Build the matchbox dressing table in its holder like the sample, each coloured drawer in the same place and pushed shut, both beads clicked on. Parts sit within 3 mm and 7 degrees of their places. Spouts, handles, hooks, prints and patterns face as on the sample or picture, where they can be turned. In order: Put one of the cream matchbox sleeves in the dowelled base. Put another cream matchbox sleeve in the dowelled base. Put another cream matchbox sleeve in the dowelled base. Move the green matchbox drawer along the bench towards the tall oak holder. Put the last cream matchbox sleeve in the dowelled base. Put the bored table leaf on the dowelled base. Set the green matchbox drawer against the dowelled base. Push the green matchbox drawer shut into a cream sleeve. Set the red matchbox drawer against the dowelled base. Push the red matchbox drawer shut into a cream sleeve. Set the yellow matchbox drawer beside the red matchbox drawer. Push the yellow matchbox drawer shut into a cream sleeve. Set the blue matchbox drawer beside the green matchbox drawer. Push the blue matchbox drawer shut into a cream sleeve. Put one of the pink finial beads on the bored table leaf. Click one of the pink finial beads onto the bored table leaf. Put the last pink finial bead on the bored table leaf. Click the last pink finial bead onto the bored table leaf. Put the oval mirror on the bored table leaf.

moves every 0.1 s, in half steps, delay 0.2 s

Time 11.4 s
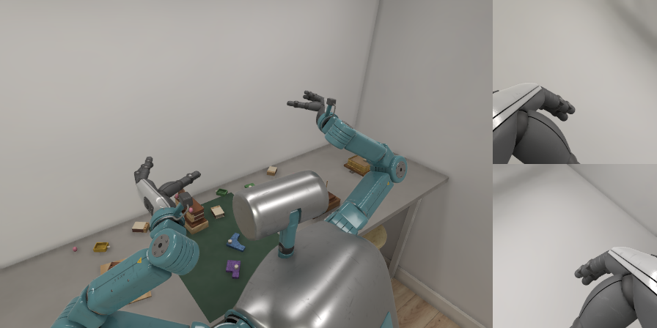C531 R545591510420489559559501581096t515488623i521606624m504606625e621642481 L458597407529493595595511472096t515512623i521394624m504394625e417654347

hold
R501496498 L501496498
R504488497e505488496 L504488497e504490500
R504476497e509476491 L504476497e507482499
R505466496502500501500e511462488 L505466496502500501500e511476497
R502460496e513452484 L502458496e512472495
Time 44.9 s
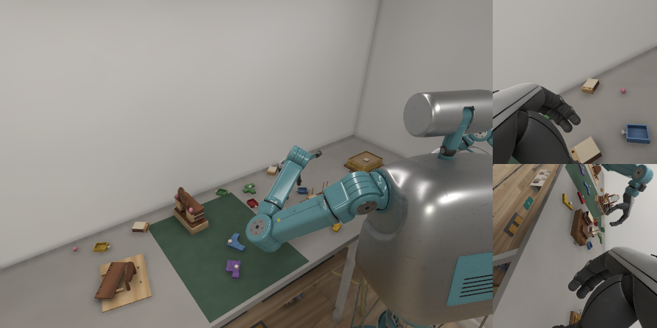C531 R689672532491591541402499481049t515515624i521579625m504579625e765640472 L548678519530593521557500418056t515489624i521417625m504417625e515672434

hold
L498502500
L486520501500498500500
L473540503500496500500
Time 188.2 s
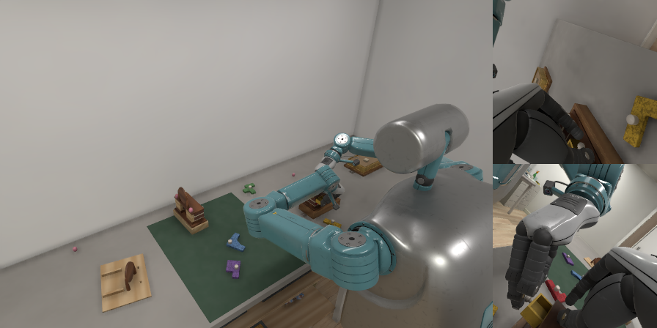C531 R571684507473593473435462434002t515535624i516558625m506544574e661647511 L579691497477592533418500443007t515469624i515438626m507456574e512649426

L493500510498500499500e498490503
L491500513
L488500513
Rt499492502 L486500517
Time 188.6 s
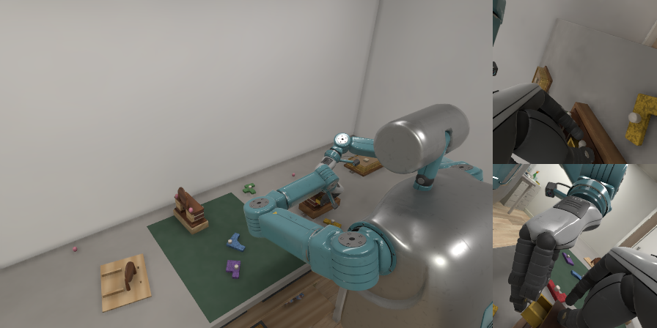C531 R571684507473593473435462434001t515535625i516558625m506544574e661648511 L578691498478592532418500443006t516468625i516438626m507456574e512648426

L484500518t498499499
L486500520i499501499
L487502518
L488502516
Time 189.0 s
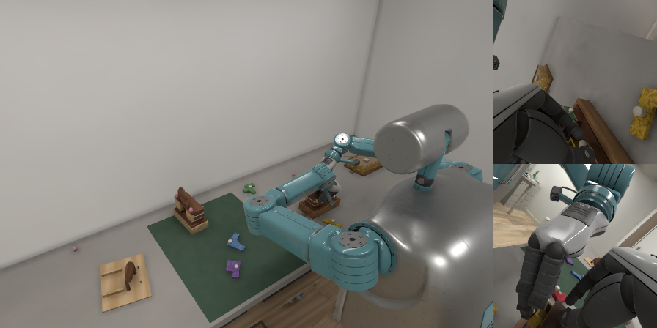C531 R571684507473593473435462434001t515535625i516558625m506544574e661648511 L576691501478592532418500443006t516468625i516438626m507456574e512647427

L488500513
Rt500493501 L490500510t500494499i501505499m500501499
L490500510t500488497i502511497m500500497
Lt500484495i502515495
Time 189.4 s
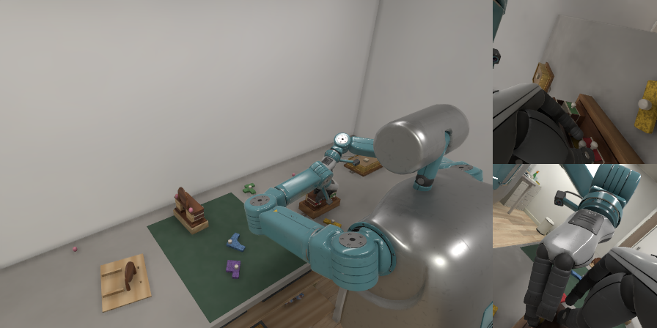C531 R571684507473593473435462434001t515535625i516558625m506544574e661648511 L575691503478592532418500443007t516469624i515438625m507456574e512647427

Rt500493501 Lt499485495i501513495m500500497
Lt499488496i501507497m500500497
Lt499489497i501505498
R500508500 L500502500t499492497i501503499
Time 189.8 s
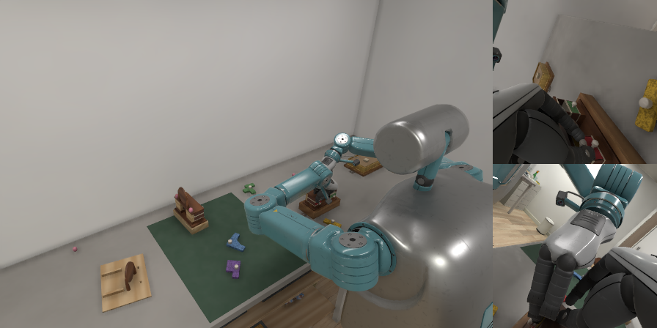C531 R571684507473593473435462434001t515535624i516558625m506544574e661648511 L575691503478592531418500443003t517468624i516444624m507456571e512647427

R500506500 L508502489t498498499i499497501m500500502
R500502500 L516502477t497503500i498492502m500501504
R500496500t500494501 L520500472t499505501i499492502
R500488500 L513500482i499494501m499500502
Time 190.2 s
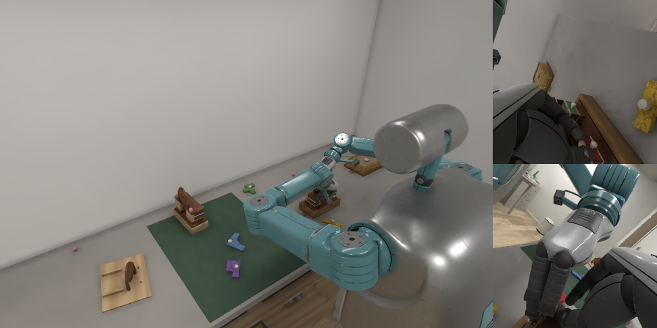C531 R571684507473593473435462434002t515535624i516558625m506544574e661648511 L576691502478592532418500443001t516466623i516442624m507456570e512647427

R500482500 Lm499500502
R500484500t500503500
Rt500505499 Lm500500501
Rt500506499
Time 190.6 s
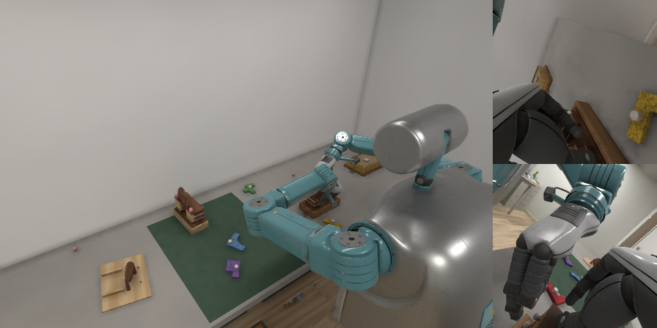C531 R571681507474593473435462434007t515529625i516558625m506544574e661647511 L578691499478592532418500443010t515471625i515435626m506457574e512648426

hold
hold
R500496503503508500500t500495500i499506500 L500490486
R500494507504516501500t500489500i499511500 L495478472
R499490509506526499500t500484500i500516500 L475474460
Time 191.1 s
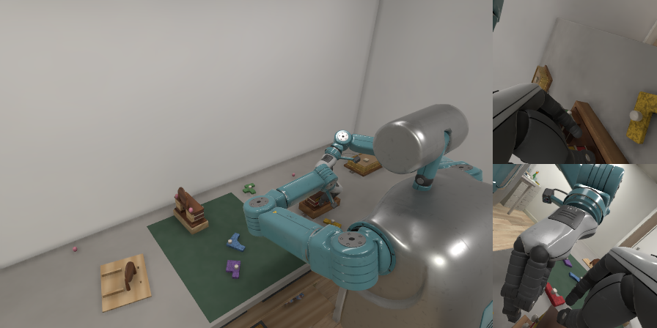C531 R571681507473593473435462434001t515535624i516558625m506544574e662646511 L578691499478592532418500443011t515472625i515435626m506457575e511648426

R499490509506532499500t500483500i500518501e540480496 L449476454
R497488510508536499500 L431478448
R499486512510538500500 L428480449
R499486512508538499500t500497500 L435482453497500500500
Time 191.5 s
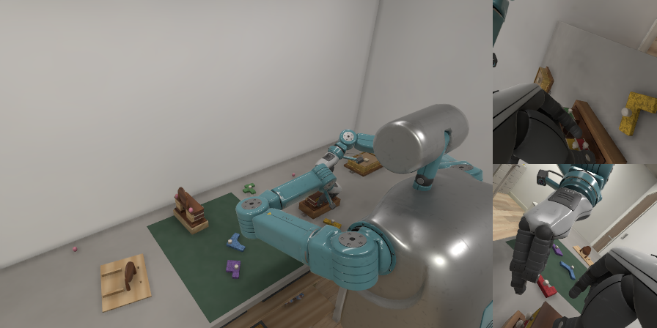C531 R570679509470594481425465444023t515521625i516573625m506544574e667644510 L573686491478592532418500443011t515472625i515435626m506457575e505646421

R498488513507540497500 L445484460
R498488513508540496500 L458488470e469482461
R496488512508538496500 L471490479
R495490514508538496500 L484494488
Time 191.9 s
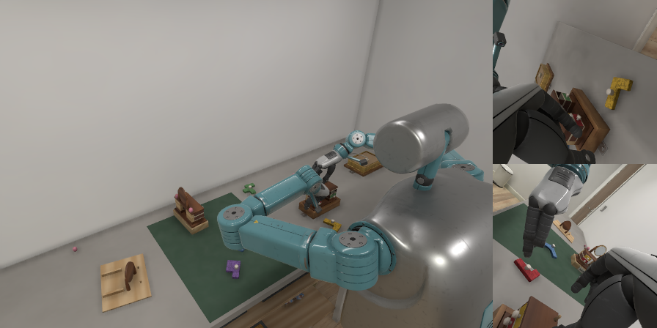C531 R570676512468595496411469465033t515514625i515580626m506544574e675639510 L559682482478592532418500443011t515472625i515435626m506457575e494643409

R496492516506540495500
R496494516506540495500
R496494516506540495500
R494496518506538495500
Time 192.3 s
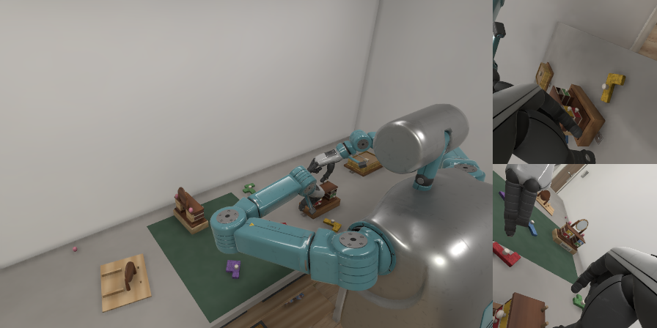C531 R569674516473596511404474493033t515514625i515580626m506544574e677634510 L555681479478592531418500443011t515472625i515435626m506457575e491641405

R495496521506540495500
R494498523505540493500e470496508
R494498523505540493500e464494509
R492498521506540492500
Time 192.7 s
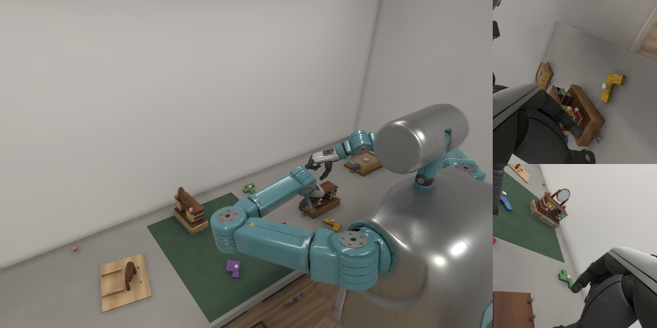C531 R568674520481596520404477515033t515514625i515580626m506544574e674634511 L555681479477592531418499443011t515472625i515435626m506457575e491641405

R492500521504540491500
R492500521503538492500
R494502523503538492500
R495506521501538491500
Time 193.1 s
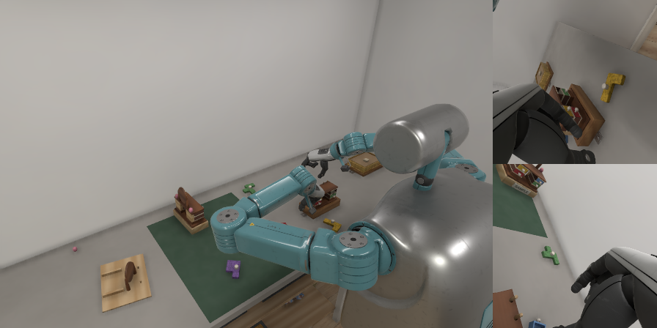C531 R567673524493596527411482542033t515514625i515580626m506544574e665633512 L555681479477592531418499443011t515472625i515435626m506457575e491641405

R493510520501540491500
R493512520501538491500
R493516520501538491500e442498498
R495520521500538490500e444498496
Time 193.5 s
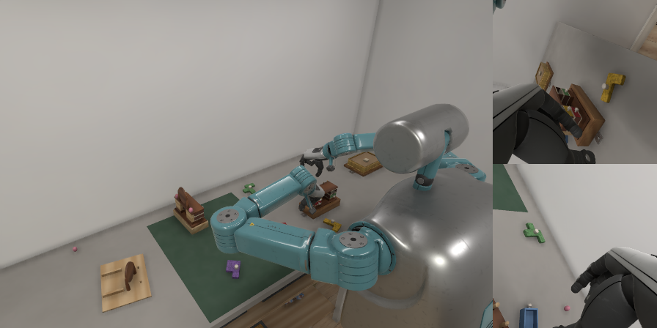C531 R567675529508596528427486567033t515514625i515580626m506544574e652633513 L555681479477592531418499443011t515472625i515435626m506457575e491641405

R493524520499540492500
R493528520499540492500
R494532518499538492500
R496536516499538492500
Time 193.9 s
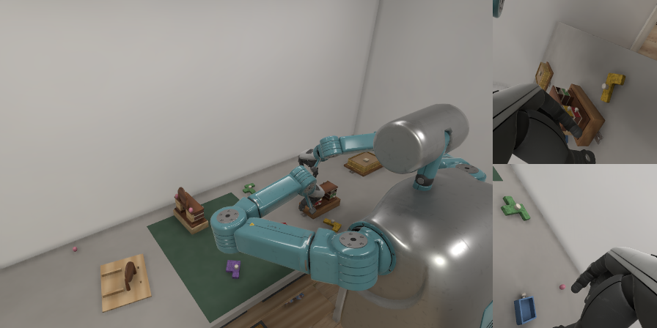C531 R566678533520595524445490583033t515514625i515580626m506544574e643634513 L555681479477592531418499443011t515472625i515435626m506457575e491641405

R494538518497538493500
R494538518496538492500
R496538516496536492500
R497534515497534493500
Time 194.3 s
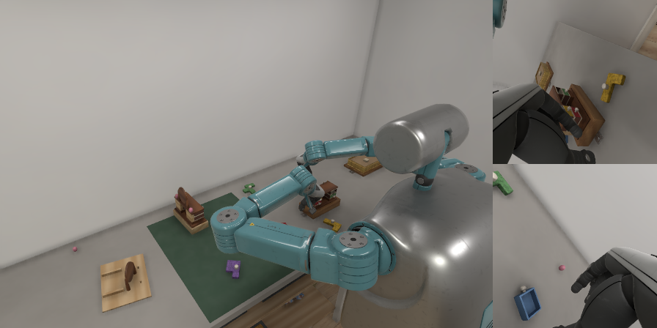C531 R565686537532594514473495596033t515514625i515580626m506544574e629638509 L555681479477592531418499443011t515472625i515435626m506457575e491641405

R498530513496528495500
R497524510498522496500
R497516508498516499500
R497510505498508499500
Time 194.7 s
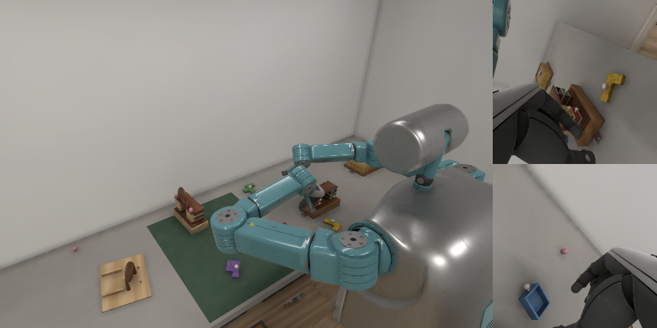C531 R565693539538592504494499600033t515514625i515580626m506544574e621641505 L555681479477592531418499443011t515472625i515435626m506457575e491641405

hold
R500500500
hold
hold
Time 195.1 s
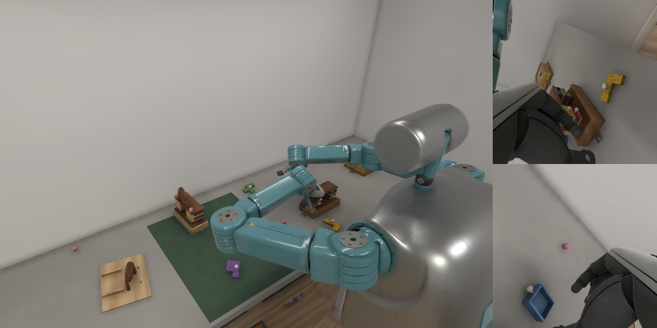C531 R564695540539592500501500600033t515514625i515580626m506544574e617642503 L555681479477592531418499443011t515472625i515435626m506457575e491641405

R494514505
R486530510
R485538511
R486536510
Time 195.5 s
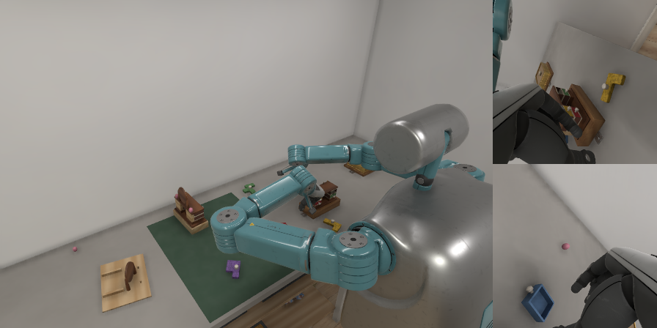C531 R564697541539592500501500600033t515514625i515580626m506544574e616643502 L555681479477592531418499443011t515472625i515435626m506457575e491641405

R491532506
R496528502e490506493
R500526500502500501500
R500522500
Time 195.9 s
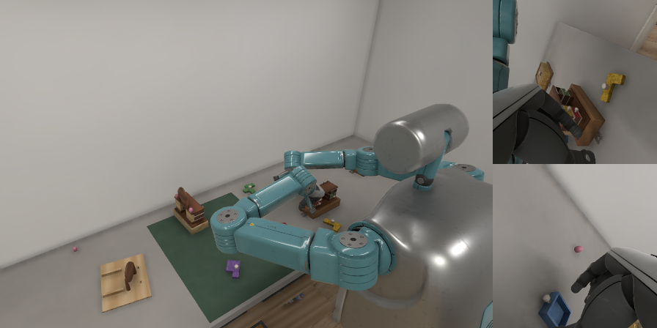C531 R561703543539592500501500600033t515514625i515580626m506544574e612646499 L555681479477592531418499443011t515472625i515435626m506457575e491641405

R500514500
hold
hold
hold
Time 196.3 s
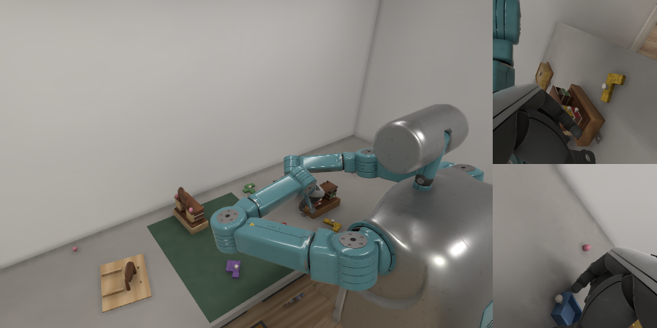C531 R561707543539592500501499600033t515514625i515580626m506544574e612647498 L555681479477592531418499443011t515472625i515435626m506457575e491641405

Rt500506500i500494500
hold
hold
Rt500505500i500493500
Rt500504500i500493500
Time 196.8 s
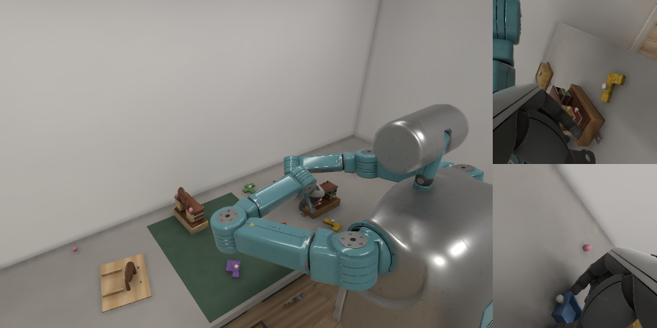C531 R561708543539592500501499600026t515519625i515575626m506544574e612647498 L555681479477592531418499443011t515472625i515435626m506457575e491641405

Rt500504500i500493500
Rt500505500i500492500
Rt500501499i500497499
Rt500504499i500494498
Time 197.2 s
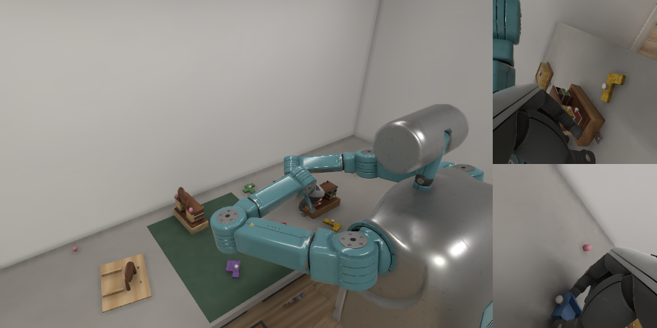C531 R561708543539592500501499600020t515522625i515569626m506544574e612647498 L555681479477592531418499443011t515472625i515435626m506457575e491641405

Rt500509498i501491497m500500497
hold
Rm500500497
Rm500500497
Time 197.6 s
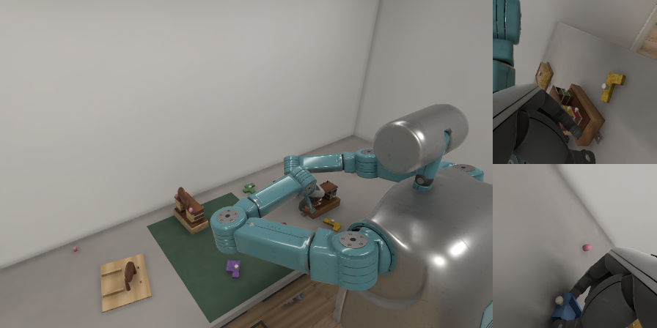C531 R561708543539592500501499600018t515522624i515567625m506544572e612647498 L555681479477592531418499443011t515472625i515435626m506457575e491641405

Rm500500497
hold
R500498500t501509498m500500497 Lt500496500i500503500
R500486500 Lt500494500i500505500
R500470500m500500497 Lt500494500i500506500
R503454495500492500500 Lt500497499i500503499
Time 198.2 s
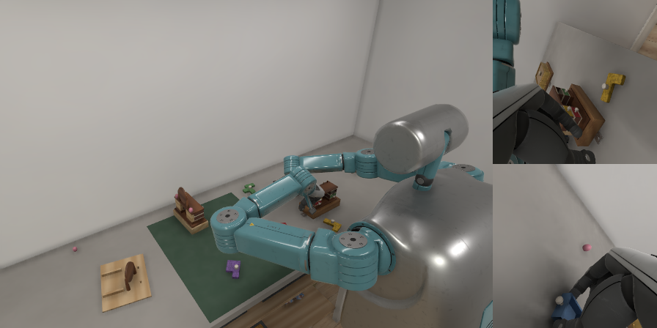C531 R561707543539592500501499600018t515523624i515567625m506544568e612647498 L555681479477592531418499443009t515470625i515436626m506457575e491641405

R510446490500482500500t501508499m500500497 Lt500492498i501508498m500500498
R516442484498472499500 Lt500497499i501503499m500500499
R520440480498466499500 Lt500493498i501508498m500500498
R522438476498462499500m500501499 Lt501490496i502510496m500500497
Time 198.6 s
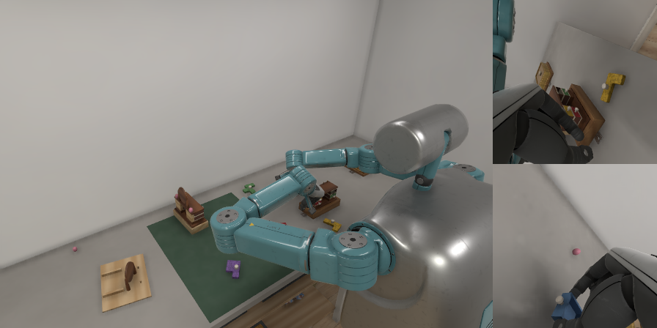C531 R562699542539592503495499600018t515523624i515567625m506544565e616643502 L555681479478592531418499443001t515465624i516442625m506457574e491641405

R522438476500462500500e562462530 Lt501488496i502511496
R522440476498460499500 Lt501491497m500500497
R523446475498460499500 Lt500499500i500501500m500500497
R524452473498460499500 Lt499507502i498493502m500501503
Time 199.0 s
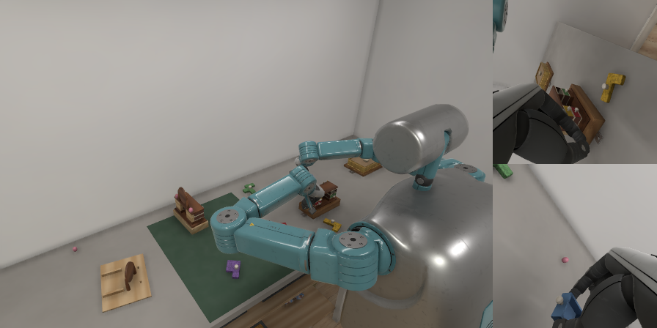C531 R566686538537592513469499595018t515522624i515567625m506545563e630637509 L555681479478592531418499443000t516459622i517448623m506456571e491641405

R524460473501462498500
R525468471500462500500 Li499494502m500500505
R528474471498462499500
R530480472498460499500
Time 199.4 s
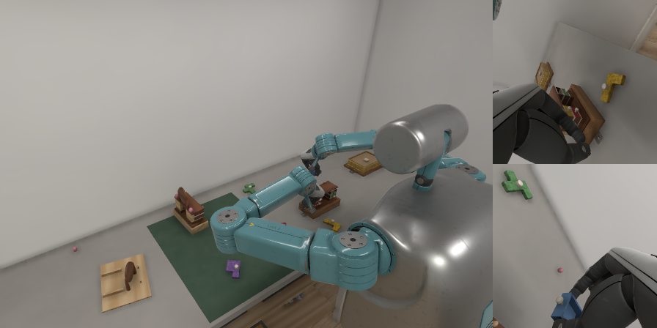C531 R571676533532592523443499582019t515522624i515567625m506545563e642632513 L555681479478592531418499443000t515463624i516444625m506457572e491641405

R530486472498460499500e562488500
R532492469498460499500e566490498
R533496467500462500500
R532500469500462500500
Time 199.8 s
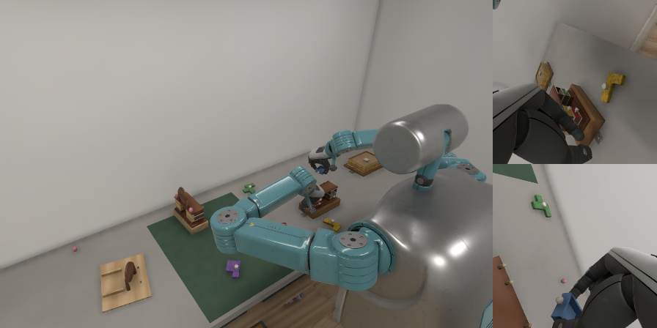C531 R577672527525592531422500563019t515523624i515567625m506545563e655629514 L555681479478592531418499443001t515465624i516441626m506457574e491641405

R532500469498460499500
R532502469498460499500
R532506469500460500500
R531510471500462500500
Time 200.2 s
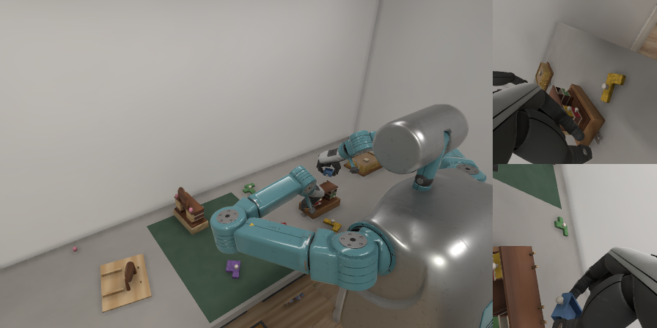C531 R583671520515592537408500538019t515523624i515567625m506545563e669629512 L555681479478592531418499443001t515465624i516441626m506457574e491641405

R530512472498462499500 L502498504t501500500
R529514474498460499500 L511488515499498494500
R527518475501460498500 L524478532498496486500
R528522478500460500500 L540468551498494479500
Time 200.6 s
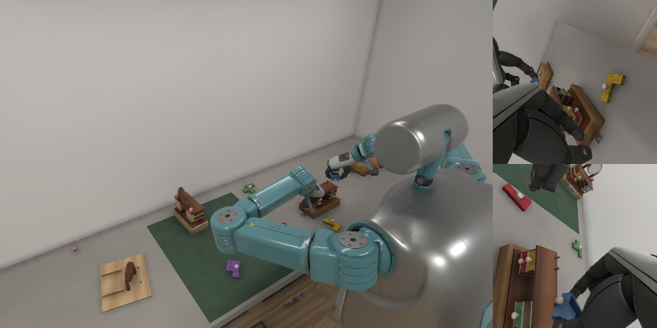C531 R589673514505592540401500511019t515523624i515567625m506545563e682630508 L555681479478592531418499443001t515465624i516441626m506457574e491641405

R525524479498460499500 L549464565496494475500
R524528480498460499500 L558472576497494473500
R524530480500460500500 L564484583498494472500
R523532482500460500500 L564494583500494473500e559514555
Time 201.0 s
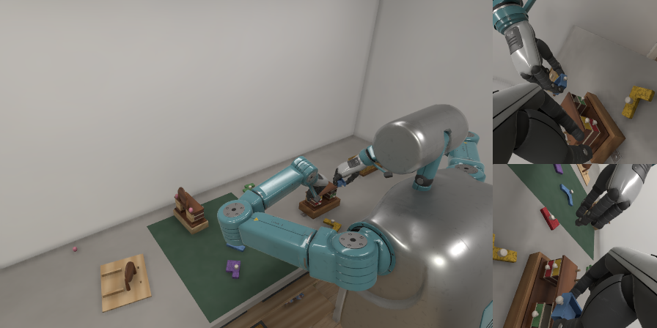C531 R595678509492592539402501478019t515523624i515567625m506545563e694631502 L564674490491596528421510439001t515465624i516441626m506457574e499641416

R522532484500462500500 L562502579500494476500e560514550
R514532490501466498500 L556510572500494476500
R507534500501472498500 L551518566500494476500
R493530513500482500500 L542524558501494478500
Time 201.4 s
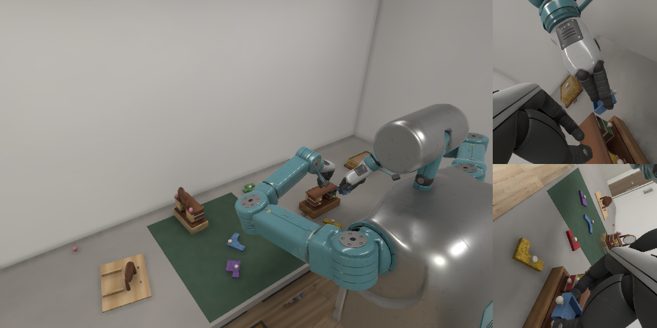C531 R599683505483591536410501455019t515523624i515567625m506545563e699632499 L577673505506596527426522436001t515465624i516441626m506457574e508643425

R486524520500492500500 L537530548501494481500
R488514516 L529528538502496484500e534516514
L522522528502496487500e522502511
L511512515e511496505
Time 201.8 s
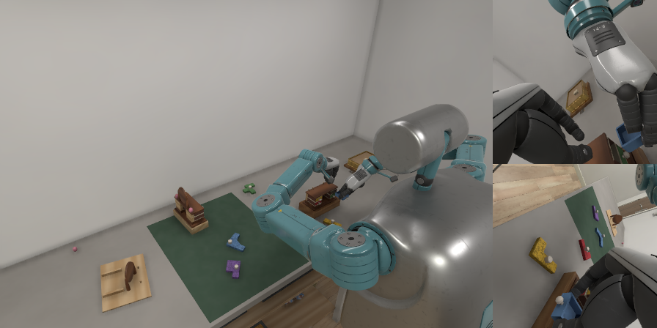C531 R598689507478591534418501443019t515523624i515567625m506545563e697633500 L587677517520594526433533433001t515465624i516441626m506457574e519649431

Le503500502
hold
hold
hold
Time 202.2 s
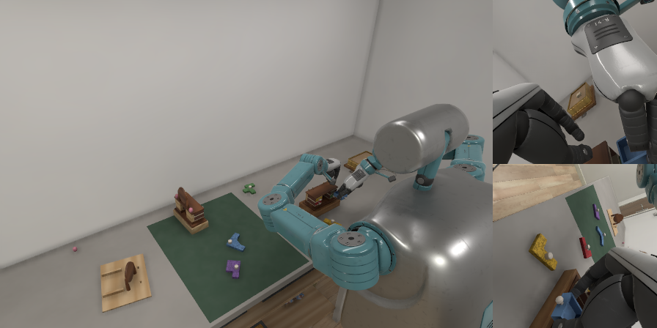C531 R597690508478591534418501443019t515523624i515567625m506545563e696634500 L590680521525593528437537432001t515465624i516441626m506457574e523650433

L500500500
Rt500511498i501491498 L500502500501500498500
R494502505t501516496i502486496e491494506 L497512500e498500499
R487502511t501517496i502485496 L496520499e497500498
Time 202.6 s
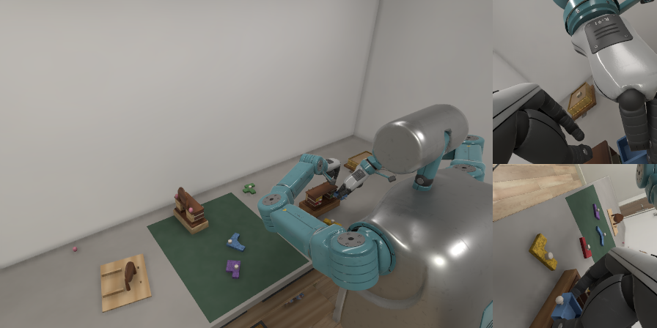C531 R597690508478591534418501443019t515523624i515567625m506545563e696634500 L590680521525593528437537432001t515465624i516441626m506457574e522650433

R489500509498498499500i502484496 L496520499e498498499
L498516499e497496500
L500510500e498492503
L500508500e499494502
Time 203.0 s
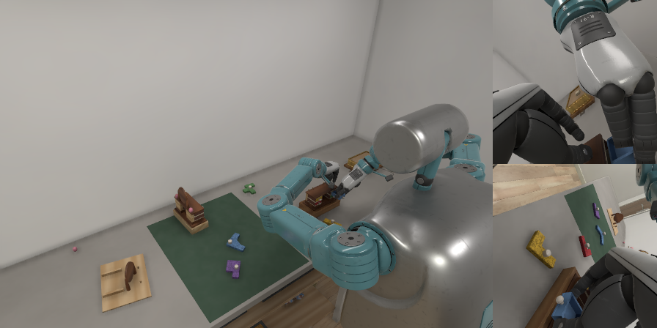C531 R596690509478592533418501443018t515524624i515567625m506545563e694633501 L589684521526592528437538432001t515465624i516441626m506457574e522650432

L500508500e499496502
Lt499502501
hold
hold
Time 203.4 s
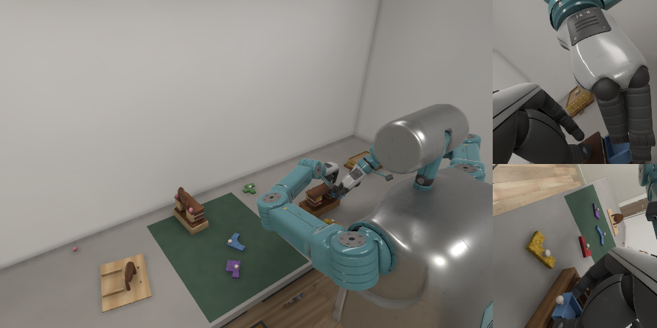C531 R596690509478592533418501443018t515524624i515567626m506545563e694633501 L589684521526592528437538432000t516463623i516441626m506457574e521648432

hold
R500502503499500502500 Lt499504502
R501502506498500503500
R500502507
R497500508 Lt499505501
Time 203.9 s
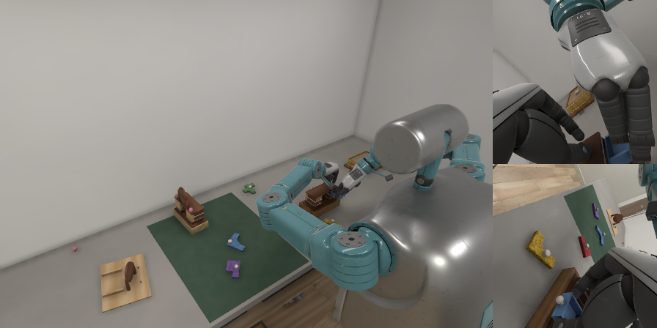C531 R596690509478592533418501443018t515524624i515567626m506545563e694633501 L589684521526592528437538432000t516463624i516441626m506457574e521648432

R495500507
R495500507
R496500509 Lt498506501
R496500509
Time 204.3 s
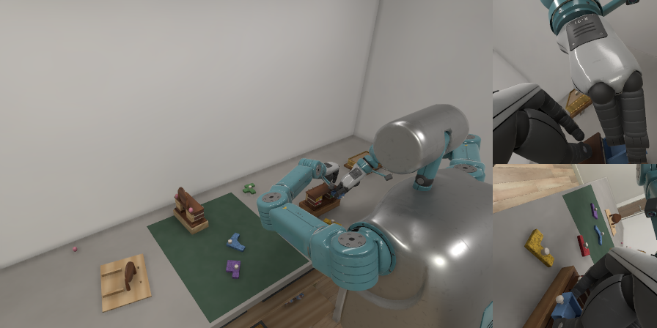C531 R595690510477592532418500443018t515524624i515567626m506545563e694633501 L589684521526592528437538432000t515463625i516441626m506457574e521648432

hold
hold
Lt499506501
Lt499507501
hold
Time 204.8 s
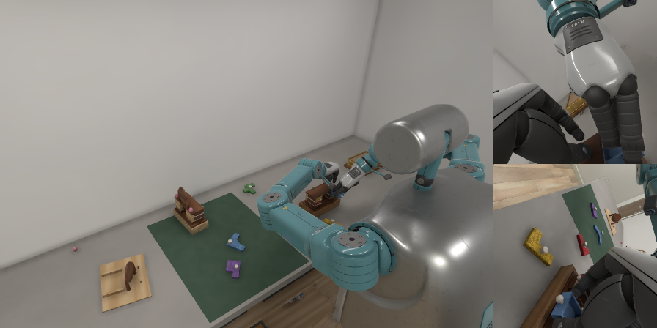C531 R595690511477592532418500443017t516524624i515567626m506545563e693634502 L589684521526592528437538432000t515464624i516441626m506457574e521648432

R497502508
R492502514
R490500517 Lt499507501
R489500519500500500500
R491500516t499516496i503483495
hold
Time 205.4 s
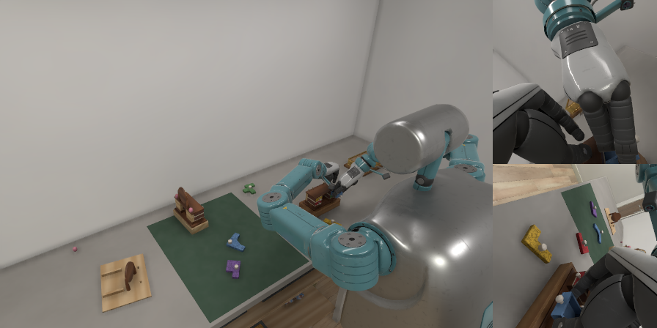C531 R594690512477592532418500443017t516524624i515567626m506545563e692634503 L589684521526592528437538432000t515464624i516441626m506457574e521648432

Lt499507502
hold
hold
Rt500508498i501491498
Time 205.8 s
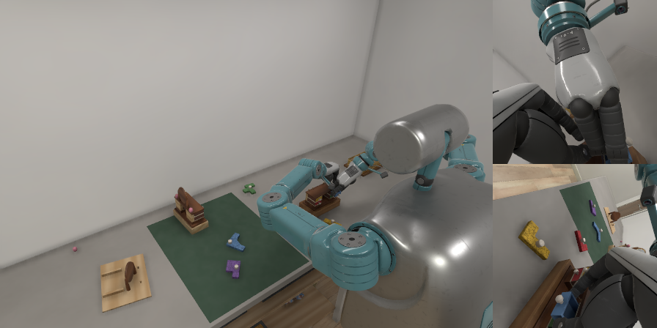C531 R593690514477592532418500442017t516524624i516567626m506545563e691634503 L589684521526592528437538432001t515464624i516441626m506457574e521648432

Rt501500500i499500500 Lt499508502
R500502503t500499500i500501500
R503502500t500499500i500502500
R508502489t500498500i501502500
R515502479t500497500i501502500
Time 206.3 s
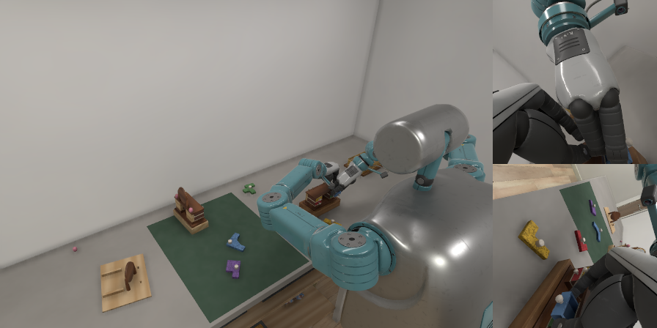C531 R593690514477592532418500442020t516522624i515569626m506545563e691634503 L589684521526592528437539432001t515465624i516441626m506457574e521648432

R519502474t500494500i500506500m500499504
R517504476t499496500m500498507
Rt499499500i499503499m500498508
R503502495m500500506
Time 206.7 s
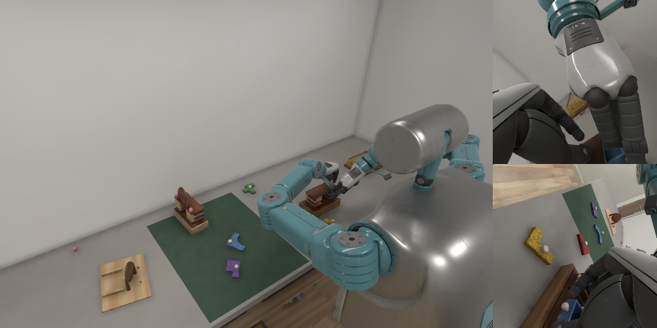C531 R596691510477592532418500443025t516518624i516573626m506544565e695634501 L589684521526592528437539432001t515465625i516441626m506457574e521648432

Rm500501505
hold
hold
R498500503t500506500i500496500
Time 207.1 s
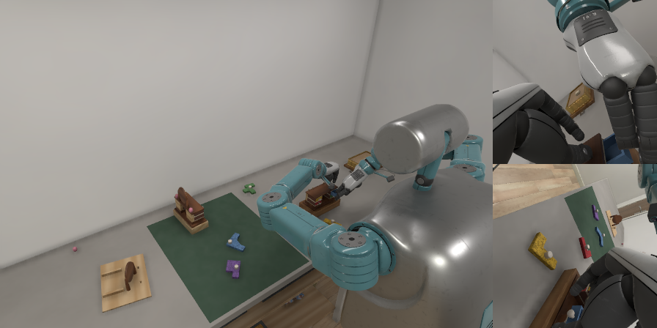C531 R597691509477592532418500443026t515518624i515575625m506543573e696634501 L589684521526592528437539432001t515465625i516441626m506457574e521648432

R497498505500498497500t500511500i500490500
R497498505t500512500i500489500 Lt498507501
R497500505t500507500
R498500506t500503499i500497499
